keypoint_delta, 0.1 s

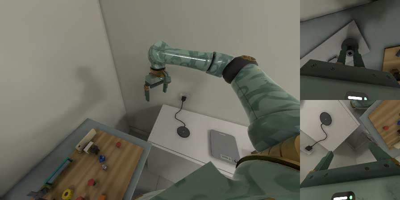R 35 338 424, 1 100 0, -79 0 -61, 110. L -658 618 -91, 0 100 0, 74 0 68, 21. Base. Camera 1527, 0 67 75, 100 0 0

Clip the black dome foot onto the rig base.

R498500500500500501500501501 L500510500485501486515500514
